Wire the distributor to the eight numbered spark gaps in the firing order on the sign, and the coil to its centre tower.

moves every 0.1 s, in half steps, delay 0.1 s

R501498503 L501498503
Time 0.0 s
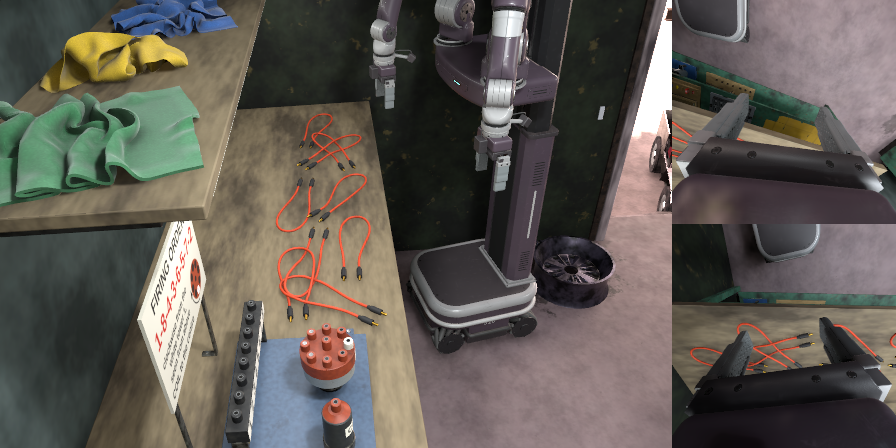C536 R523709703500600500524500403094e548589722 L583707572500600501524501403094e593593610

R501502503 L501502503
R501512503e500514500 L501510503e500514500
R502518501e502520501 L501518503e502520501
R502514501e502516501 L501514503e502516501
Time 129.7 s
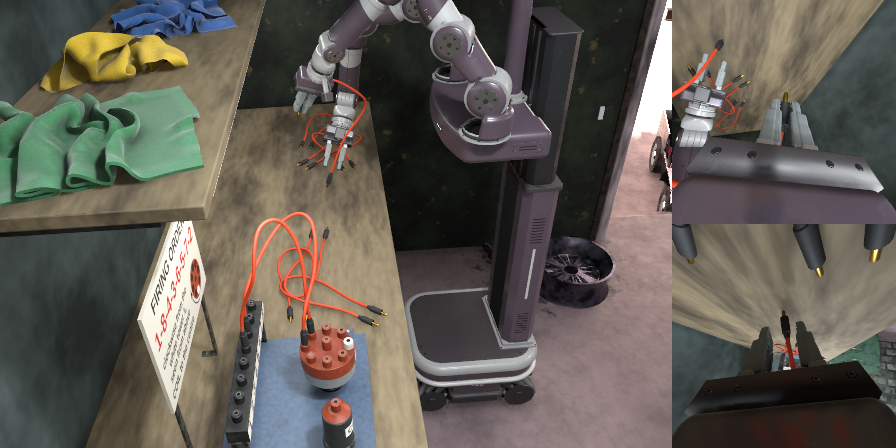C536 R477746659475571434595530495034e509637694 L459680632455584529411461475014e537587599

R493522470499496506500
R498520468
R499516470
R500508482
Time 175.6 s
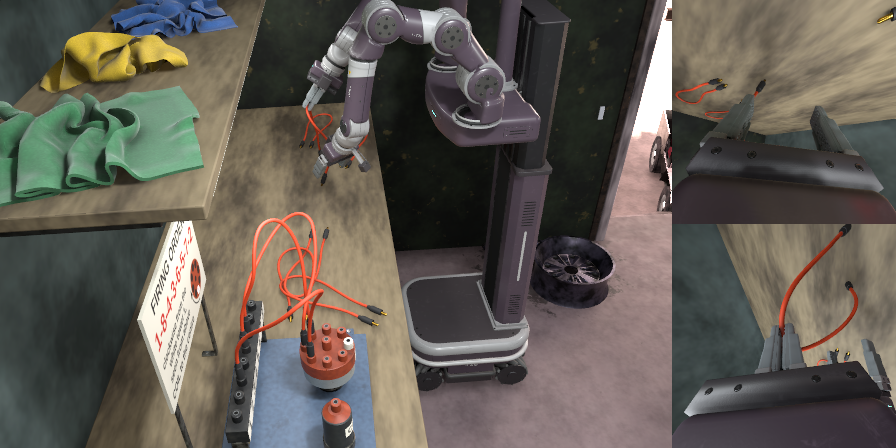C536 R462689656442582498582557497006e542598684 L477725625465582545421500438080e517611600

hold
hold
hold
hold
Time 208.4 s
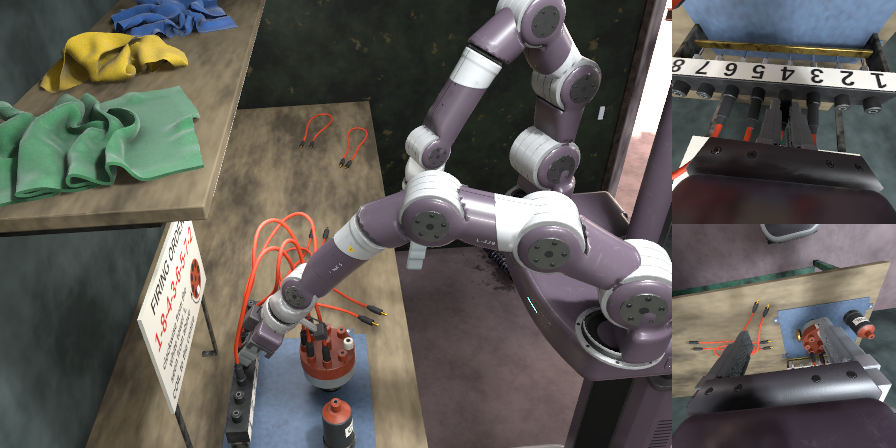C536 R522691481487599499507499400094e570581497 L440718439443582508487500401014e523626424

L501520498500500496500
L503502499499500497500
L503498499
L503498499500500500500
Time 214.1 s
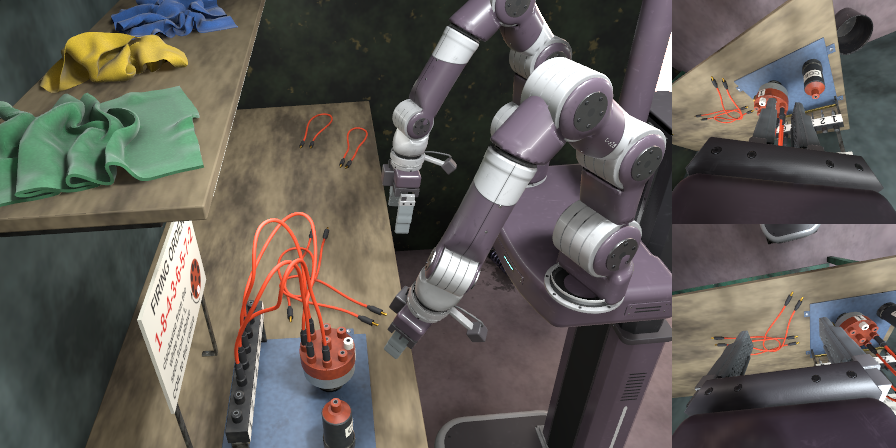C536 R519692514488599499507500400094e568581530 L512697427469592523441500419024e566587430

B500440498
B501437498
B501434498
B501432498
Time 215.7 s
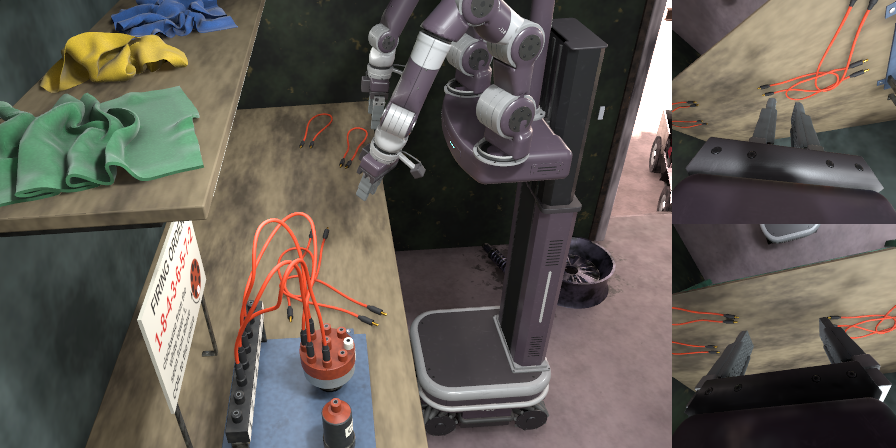C536 R511692637488599499504499400094e561581651 L502697550469592523439500420024e556587551

B501430499
B501433498
B501435498
B500438498
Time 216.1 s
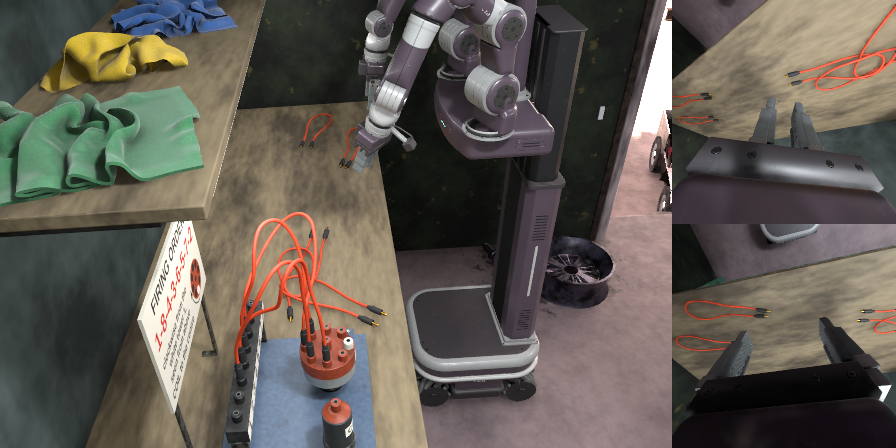C536 R510692667488599499504499400094e560581681 L501697580469592523439500421024e555587581

B500442498
B501445498
B501448499
B501452499
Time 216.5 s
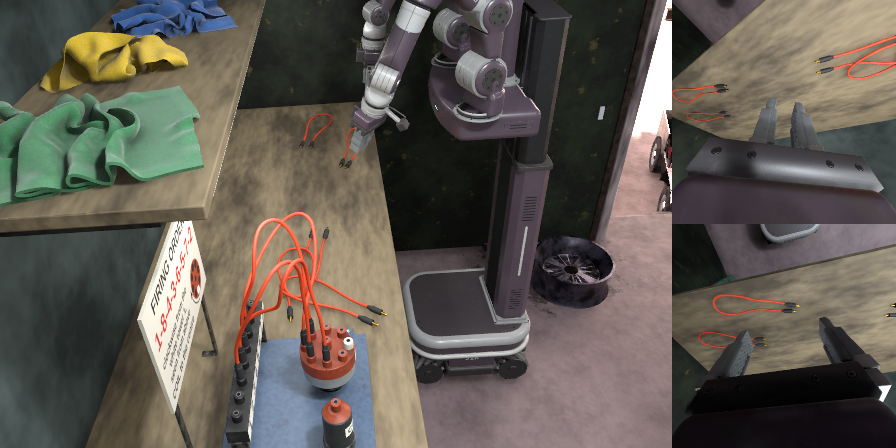C536 R509692693488599499503499400094e559581707 L499697606469592524439500421024e553587607

B500457499
B500461499
B500466499
B501471499
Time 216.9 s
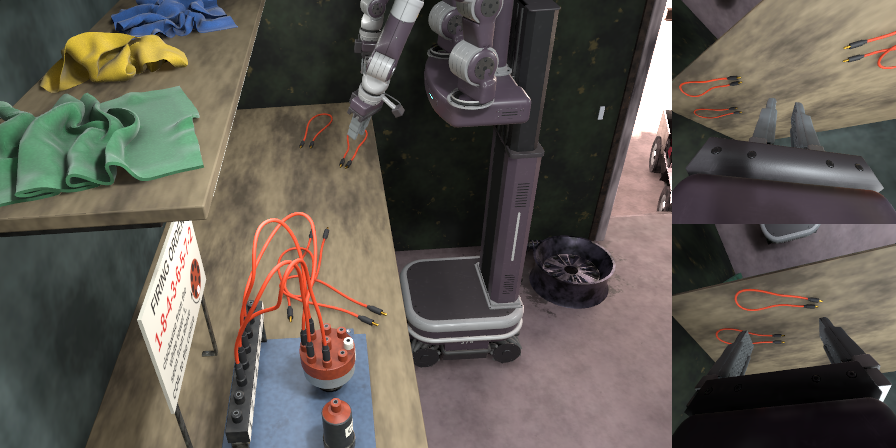C536 R508692712488599499503499400094e558581726 L498697626470592524438500421024e552587626

B500475499
B500480500
B500485500
B500490500
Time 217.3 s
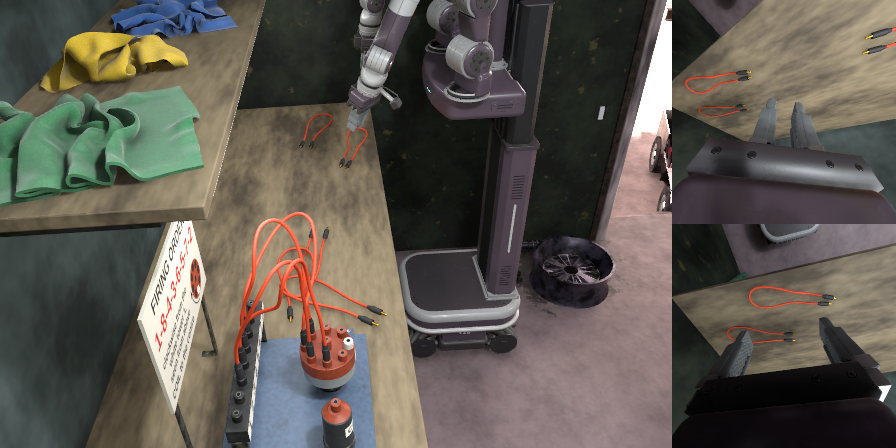C536 R508692724488599499503499400094e558581737 L498697637470592524438500421024e552587637

B500495500
hold
hold
hold
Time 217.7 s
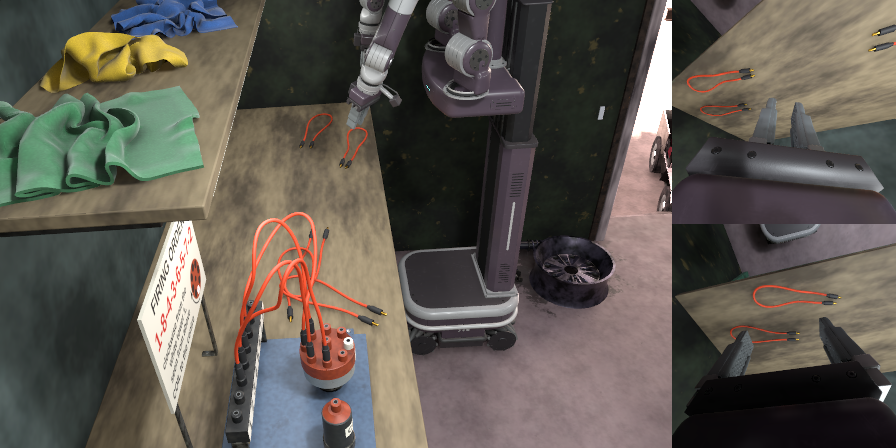C536 R508692726488599499503499400094e558581740 L498697639469592524438500421024e552587640

hold
hold
R500514509500504500460
R499534515499510497460
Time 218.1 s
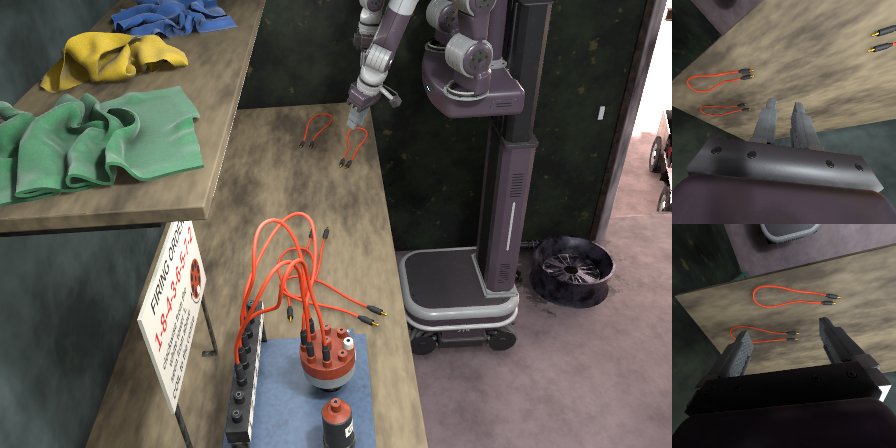C536 R508692726488599499503500400094e558581740 L498697639470592524438500421024e552587640

R498556526499516497460
R495572533500520496468
R494582539500524496500
R495588542498526495500
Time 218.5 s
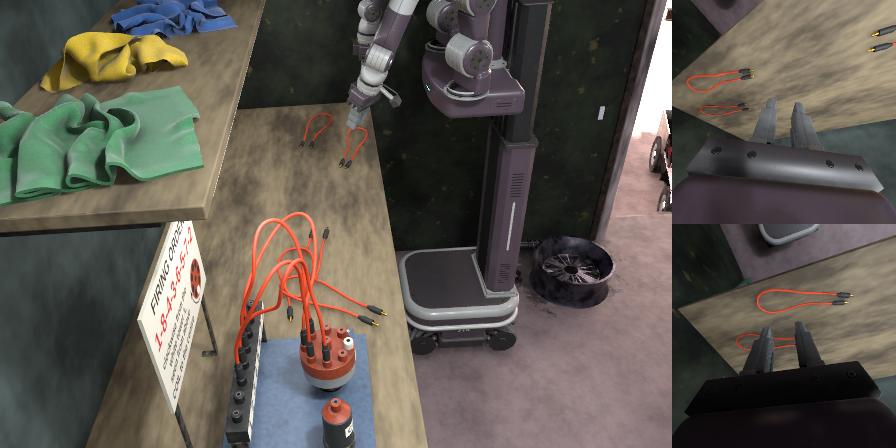C536 R507703731491600500492499400023e548586739 L498697639469592524438500421024e552587640

R497590543498526495500
R497590543500524496500
R497592543500524496500
R497590543499526497500
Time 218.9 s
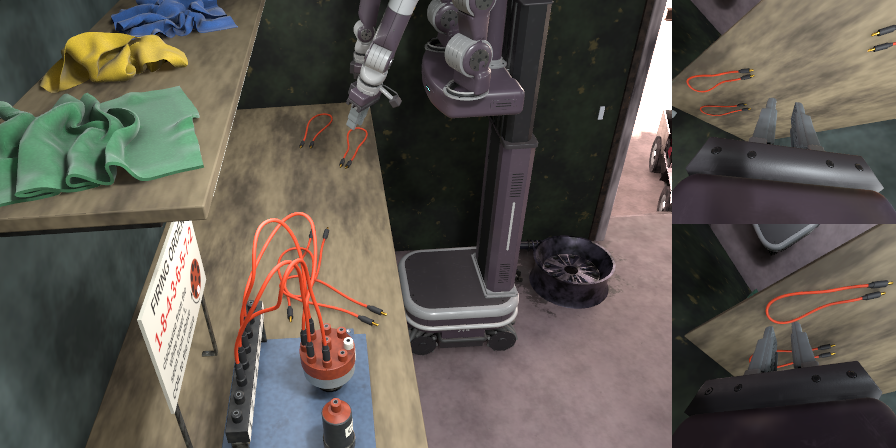C536 R506722739496600500474499404023e531599741 L497697639469592524438500421024e552587640

R496586540499524497500
R496578536499522497500e463574529 Le498500499
R498562530499518497500e480560523 Le496500498
R500542522501512498500
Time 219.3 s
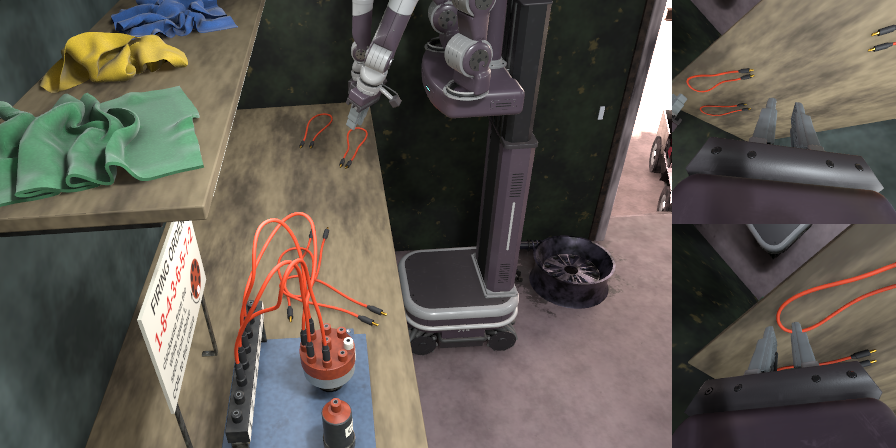C536 R505741747499600500457500410023e519615747 L497697639469592524438500421024e552587640

R501520512500506500500
hold
hold
hold
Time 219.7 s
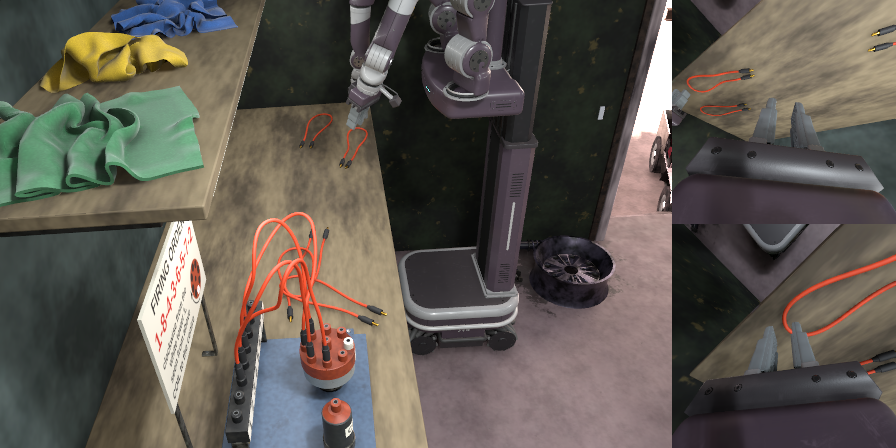C536 R504747750500600500452500412023e517621750 L497697639470592524438500421024e552586640

R501512498
R501526498500502500500
R502534501
R500532500
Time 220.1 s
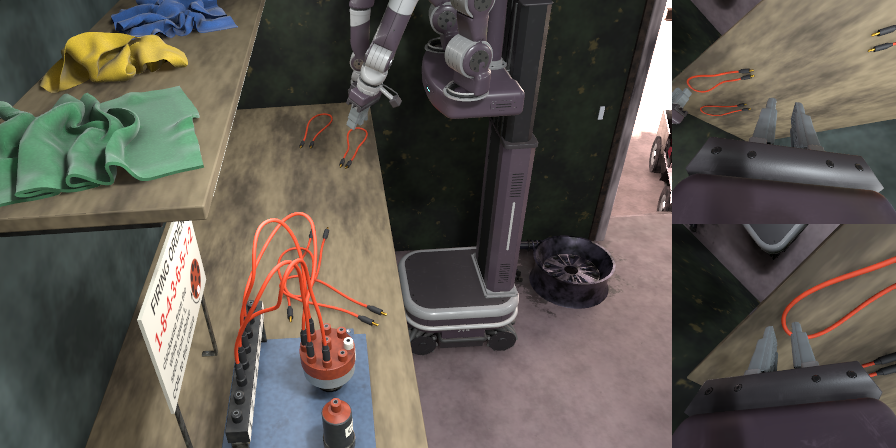C536 R504750750500600500451500413023e516623749 L498697639470592524438500421024e551587640

R502526501
R502520501501502503500
R502518501
R500516500
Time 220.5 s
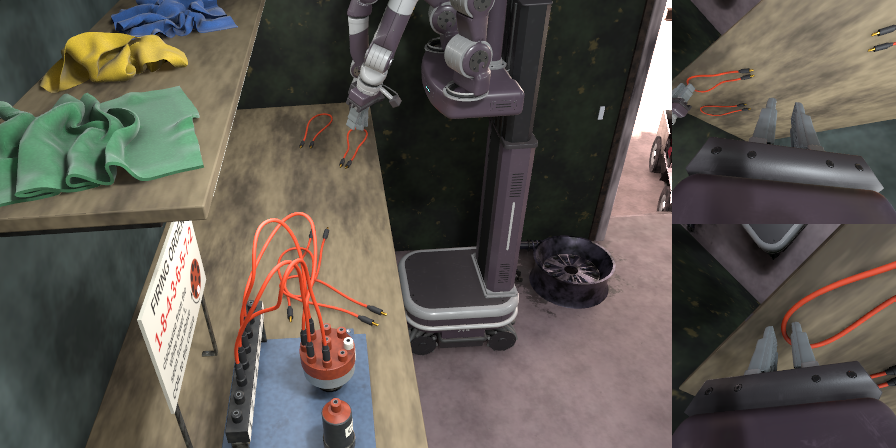C536 R504756750500600500451500413023e513629750 L497697639470592524438500421024e552586640

R502510501
Re537510498
Re538508499
R502502501500498500477
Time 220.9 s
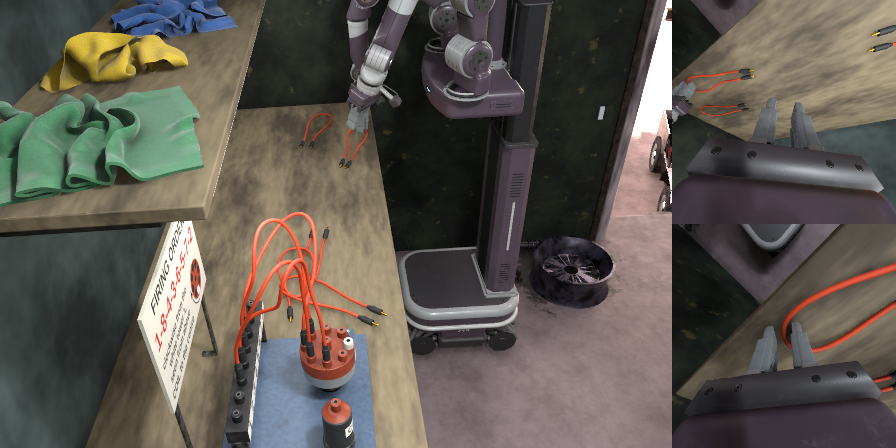C536 R504758750500600500450500413023e512631750 L498697639470592524438500421024e551587640

Re539508497
R501502498
Re539508497
Re539508497
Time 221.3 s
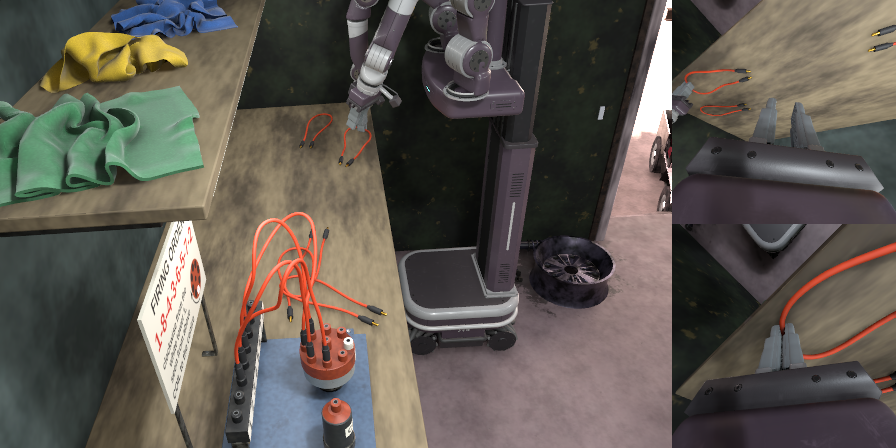C536 R504758750500600500451500413006e512631750 L497697639470592524438500421024e551587640

Re541508498
Re541508498
Re541510498
Re541510498
Re521506499
Re521506499
R501500498e521504499 Le498500499
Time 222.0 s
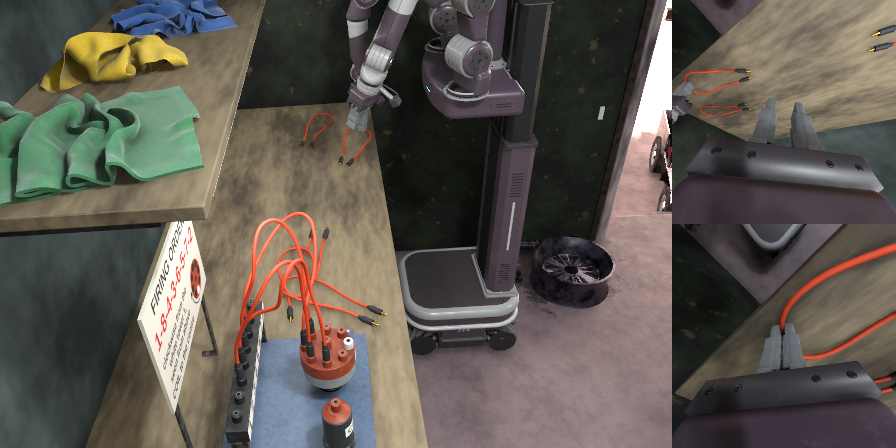C536 R504758750500600500451500413006e512631750 L497697639470592524438500421024e551587640

R501488498e525492499
R500472500e525478499
R498452499500496500500e524460496
R499442497500490500500
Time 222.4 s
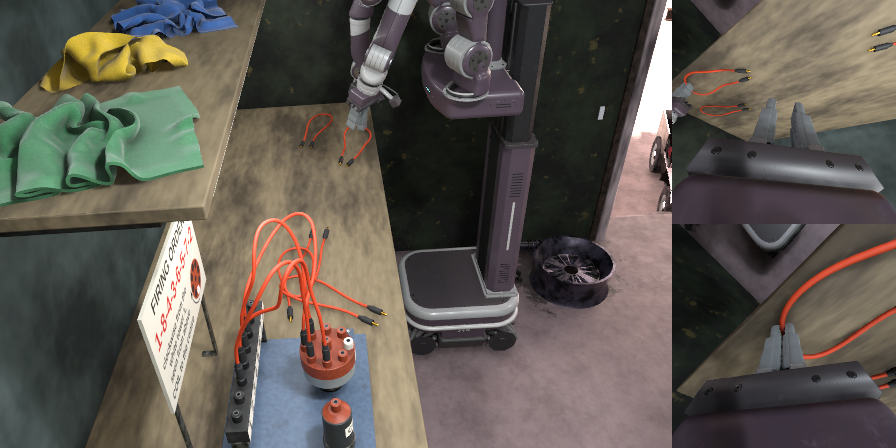C536 R504756750499600500451500413006e516629749 L497697639470592524438500421024e551586640

R495442491501478503500
R494448486500468504500
R490454484500462504500
R490458484500462504500
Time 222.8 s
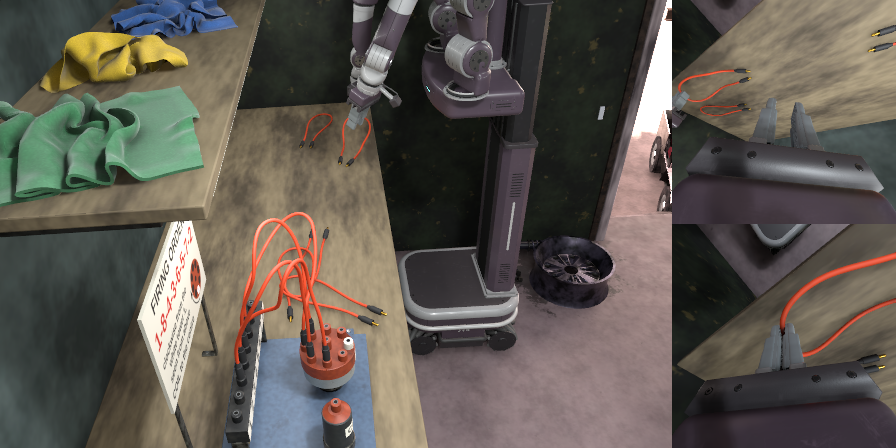C536 R503744748497600500465499406006e521619748 L498697639470592524438500421024e551586640

R493460483502462505500
R493462483502462505500
R491462482502462505500
R490464484502462505500
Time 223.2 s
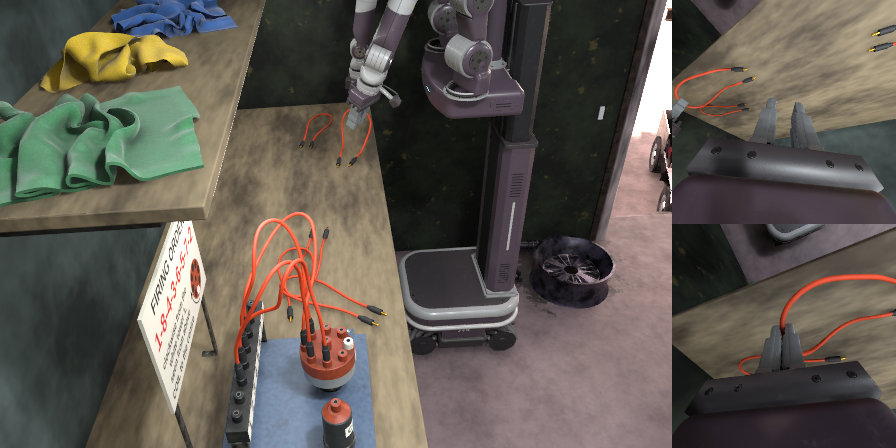C536 R501735745493600500493499400006e526611745 L497697639470592524438500421024e551586640

R490464484504462504500
R490464484504462504500
R493466483504462506500
R493466483504464506500
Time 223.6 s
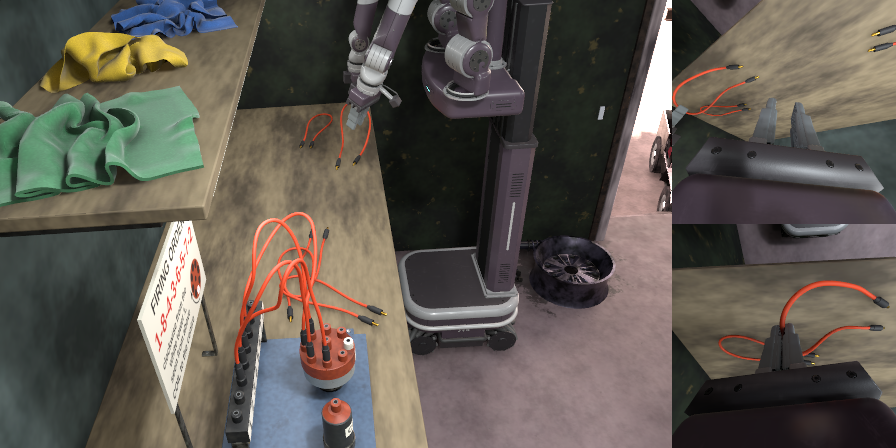C536 R498728741490599500521502402006e530606743 L497697639470592524438500421024e551586640

R490466484504464504500
R490466484504462504500
R490468484504462504500
R493468483506462505500
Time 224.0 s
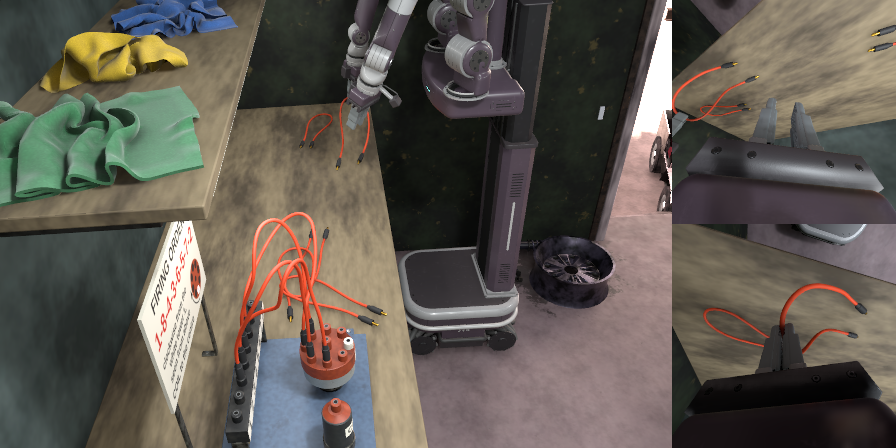C536 R496721738485599500547507412006e534601741 L497697639470592524438500421024e551586640

R491466482505462507500
R492466485505464507500
R492468485508464506500
R491468482508464506500
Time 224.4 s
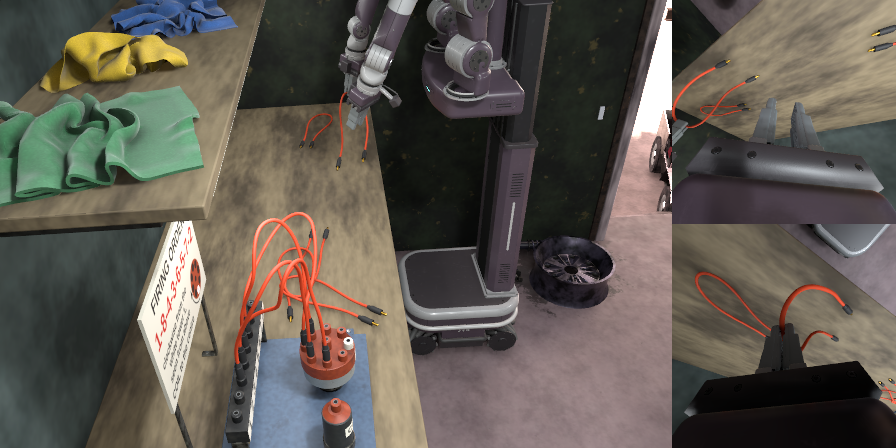C536 R493714734481598499569513429006e538597740 L497697639470592524438500421024e551586640

R491466482508464506500
R490466484508462506500
R490468484508462506500
R491468482510464507500
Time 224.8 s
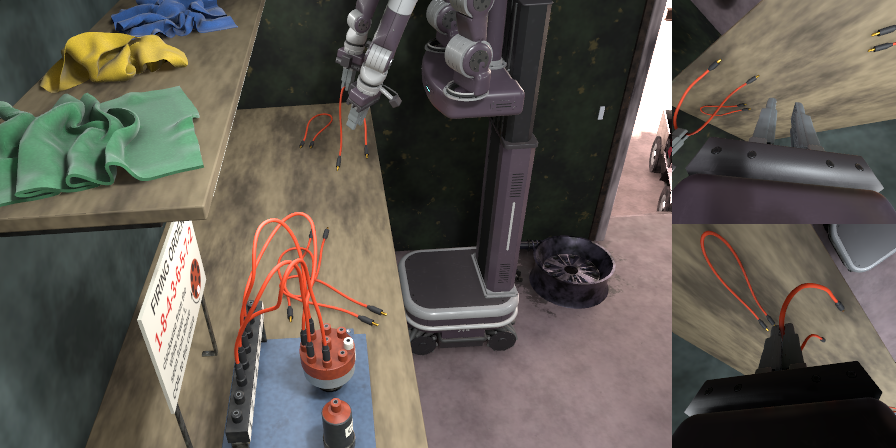C536 R491707730477597500585520451006e543593738 L497697639470592524438500421024e551586640

R491466482510464507500
R491466482510464507500
R491466482511464510500
R491468482511466510500
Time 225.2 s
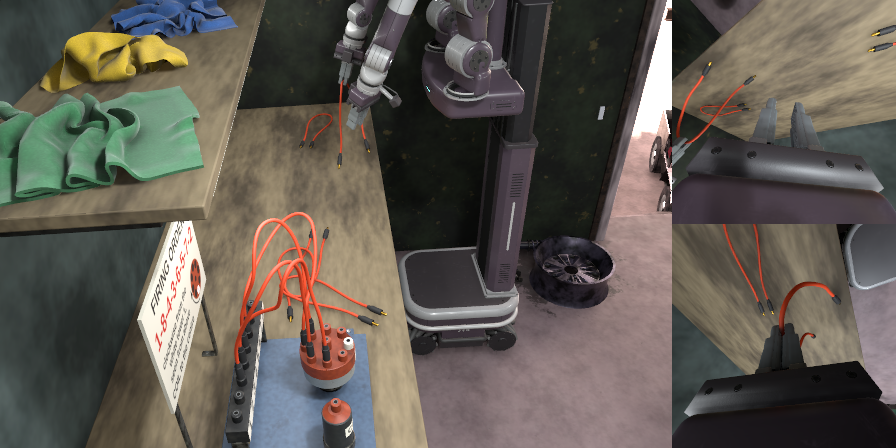C536 R488700726472596500594527478006e546590738 L497697639470592524438500421024e551586640

R491468482511466510500
R489468481511464510500
R490468479513464511500
R490468479513466511500
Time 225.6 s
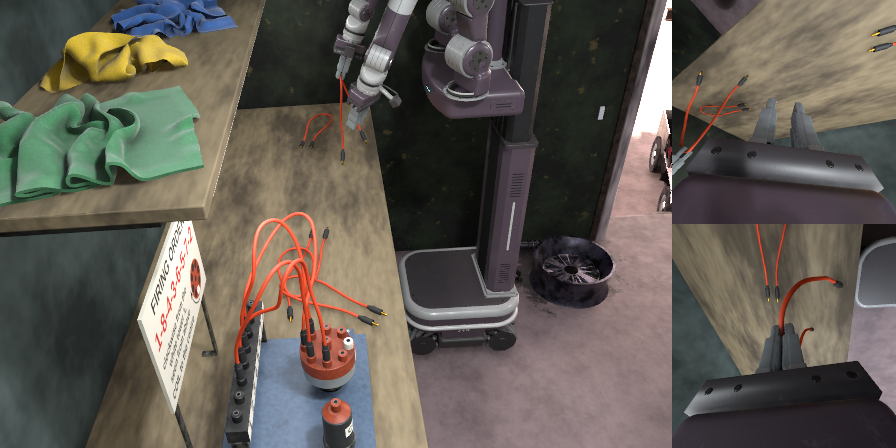C536 R486693722465594499594535505006e550588737 L498697639470592524438500421024e551586640

R488468479512466512500
R488468479511466514500
R490470475510466516500e513488497 Le502500501
R489470472510468516500e513490497 L504500502498500499540
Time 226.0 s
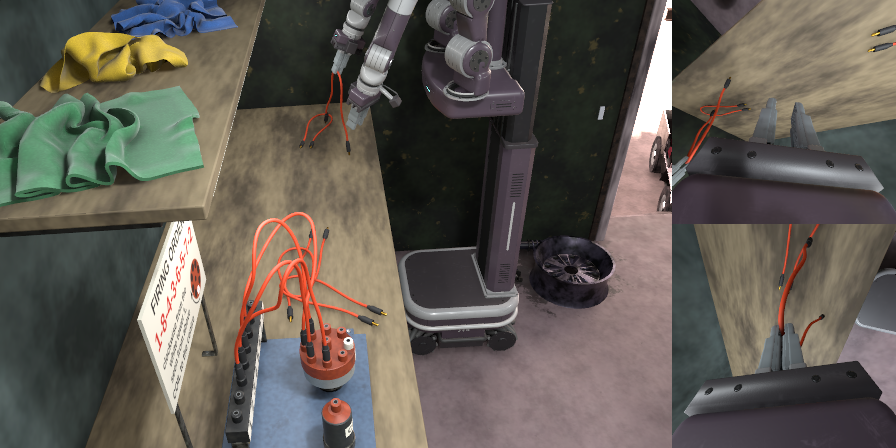C536 R483687717457590498585541532006e554586737 L497697639470592524438500421024e551586640

R488472470509468518500e513498500 L506504505496502496540
R489476468506470519500e515502501 L508510511490504493540
R491484469499474515500 L513520520481508488518
R494492471493480510500 L514526525475512488500
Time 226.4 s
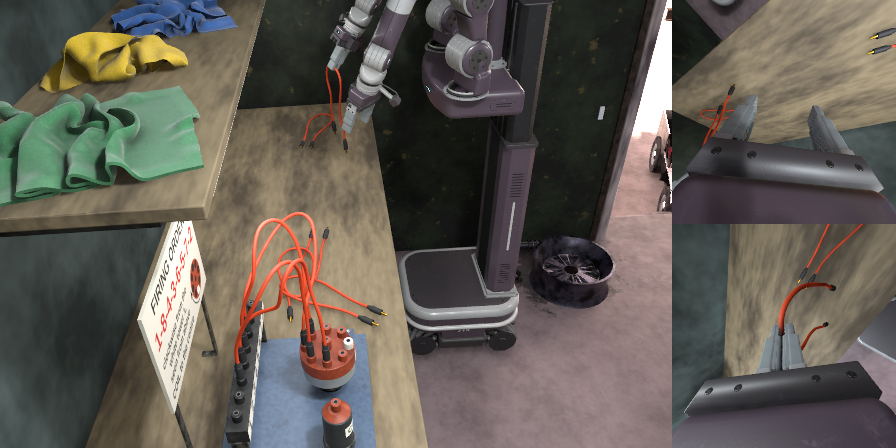C536 R480681711447584492569548554006e557585736 L498699640473594521437499422072e550586641

R498502472489488504500 L514530529473516491500
R500508473486492497500 L514532531474516498500
R502512474484494492500 L511532532477516506500
R502512474485496490500 L511530532483514512500
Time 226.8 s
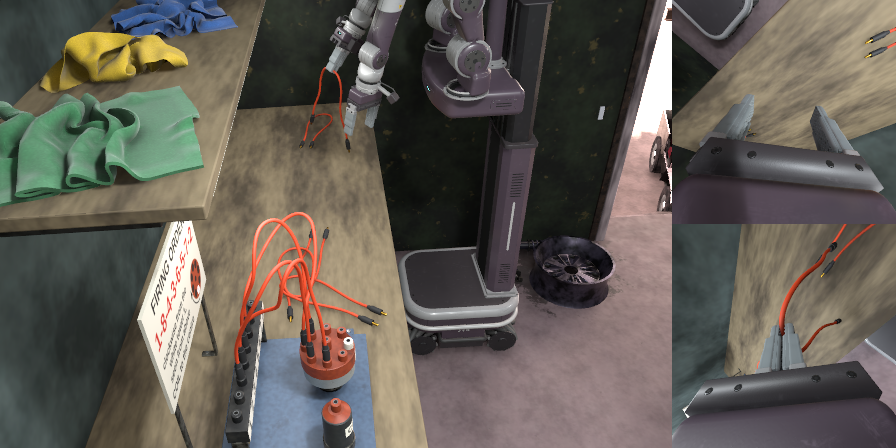C536 R480682704446582481562554557006e555585736 L501705645480598505429489431080e543586647

R500510478489496490500 L511526532490512515500
R503512484492496489500 L512524535498510517500
R506510487493498492500 L514522536505506516500e571550510
R505506489495500493500e490500497 L512524530508502515500e554546504
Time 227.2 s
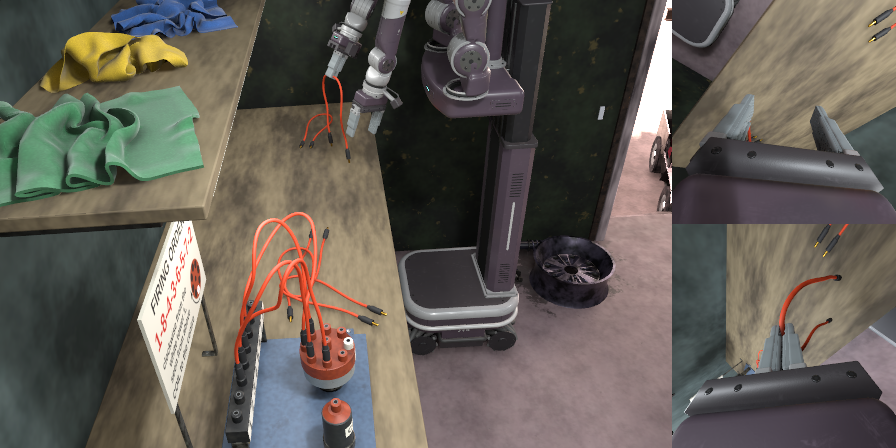C536 R480685699453584472564554554006e546581732 L503712652470595499425475439080e547592652

R502504492496498494500e492508498 L509526531513500513500e510530503
R499508493497498492500e497504501 L509528540523500511500e466518501
R498510495e490508497 L513530546531496509500e445516499
R500512496499500497500e489506495 L512528544535492506500
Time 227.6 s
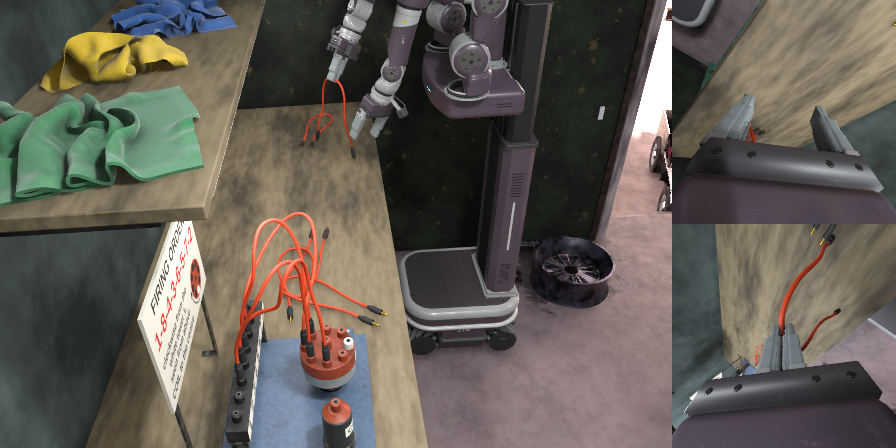C536 R481687697459586469567552553006e543582732 L504718659460591508427474437080e550599653

R501510498e490506497 L513526537537490502500
R504510500e490506497 L515522532536490500500
R504510500500500500500e491506496 L514516527532490498500
R504510502e491506496 L508512520525492499500
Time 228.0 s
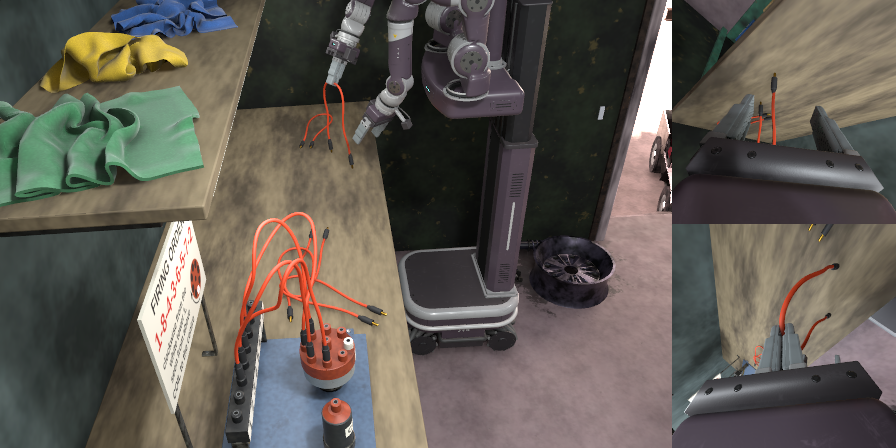C536 R480690697460586469568551553006e541584731 L506723668457586528432489427080e540605652

R502508501 L505508512516494499500
L504504504
L504500502503500499500
hold
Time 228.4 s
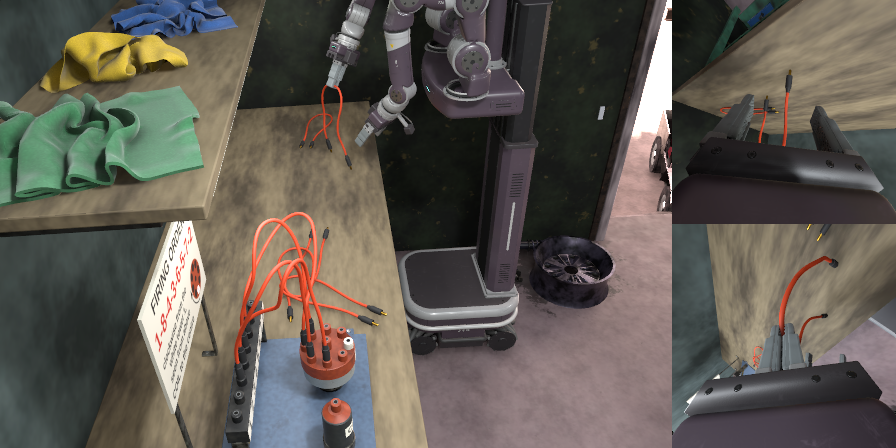C536 R480692697460586469568551553006e540584730 L507725671456582537436500423080e536609650

hold
hold
L496512504498500495465
L488530507495500488500
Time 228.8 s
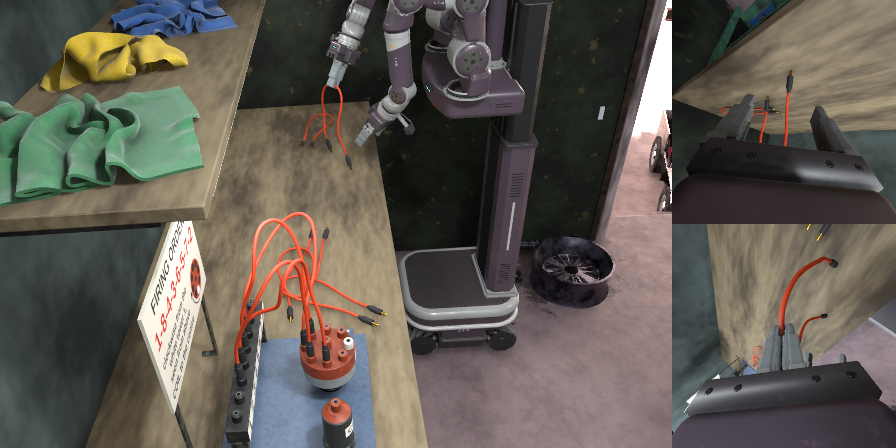C536 R480691697460586469568551553006e540584730 L508725671456582537436500424080e536609649

L479550510490502479500
L472566511486502475500
L469570514486500475500
L470564516486500480489
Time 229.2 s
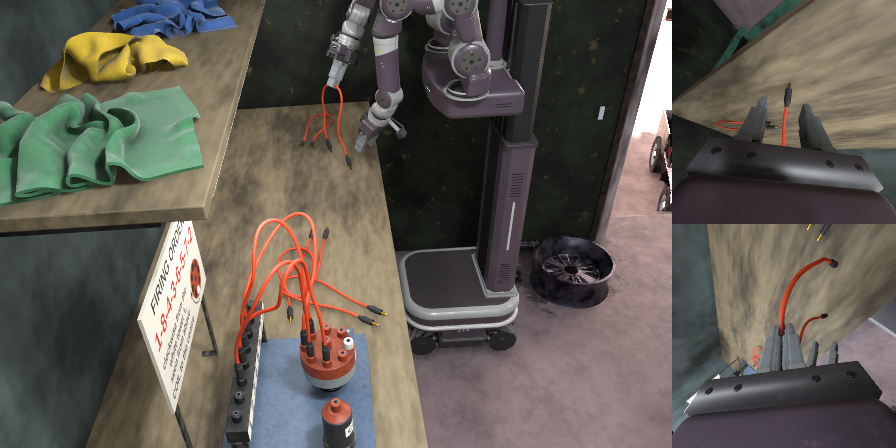C536 R480691697460586469568551553006e540584730 L503736673469589532435504424045e527615654

L475550514487500485500
L480536513489498490500
L482526514
L480522517496500498500
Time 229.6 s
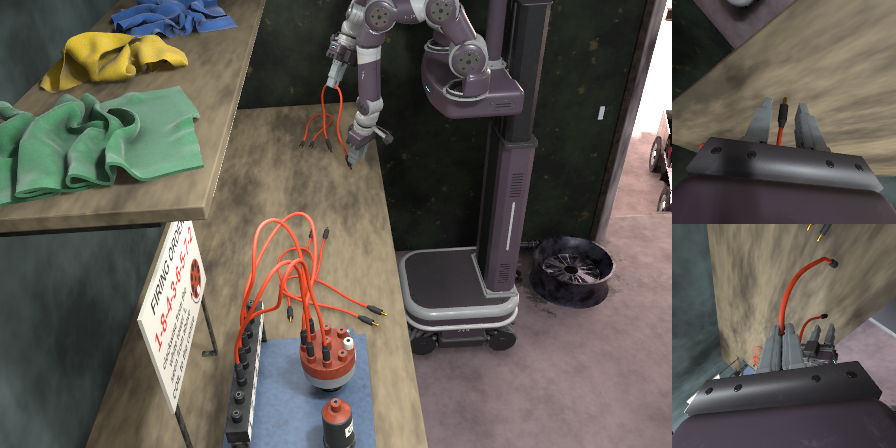C536 R480691697460586469568551553006e540584730 L497748675480595523436505423034e519624660

L478518518
L478514518
R502500501 L488508512
hold
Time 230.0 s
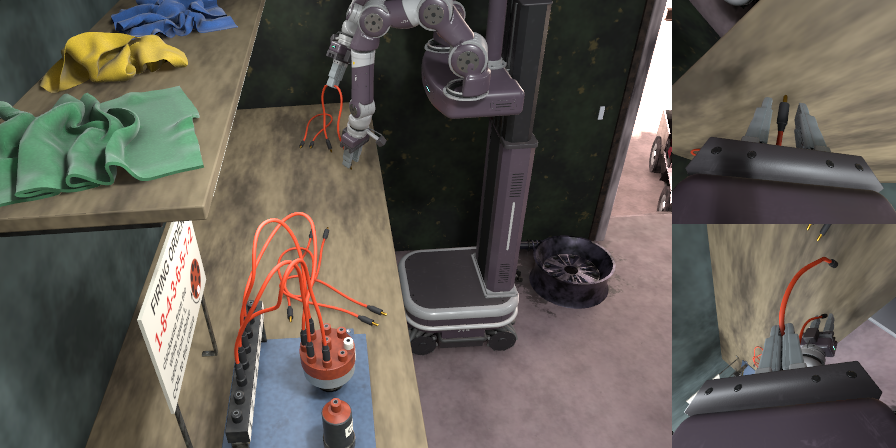C536 R480691697460586469568551553006e540584730 L492752679481596522436505423034e515628664

hold
hold
hold
L503500499500500500466
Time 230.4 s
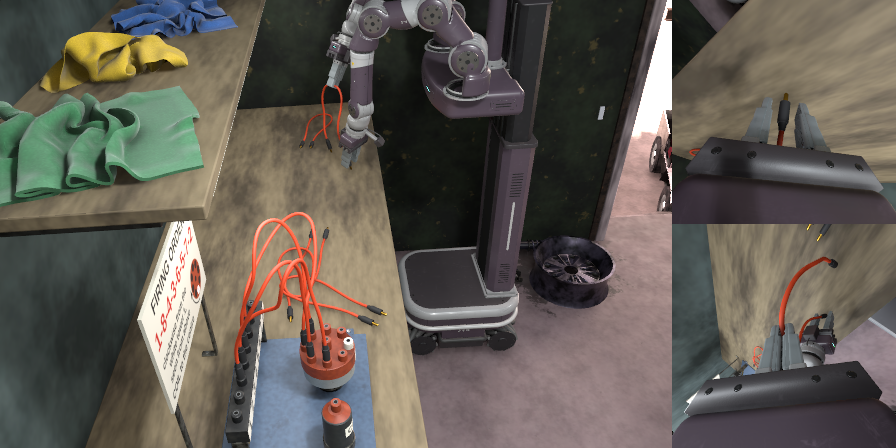C536 R480691697460586469568551553006e540584730 L492753680481596522436505423034e515629664

hold
L502498501
hold
hold
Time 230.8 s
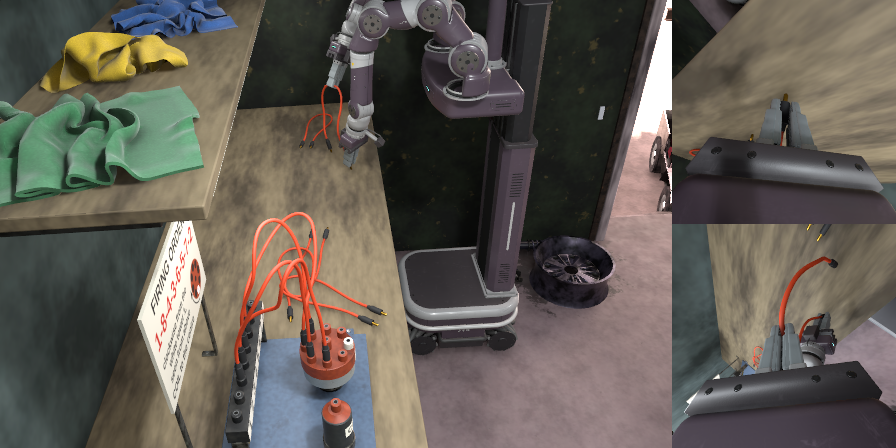C536 R480692697460586469568551553006e540584730 L492753680481596522436505423014e515629664

hold
hold
hold
L503498499
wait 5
L503496499499500502500e489496504
L504486497495502502500
L507474499489506504500
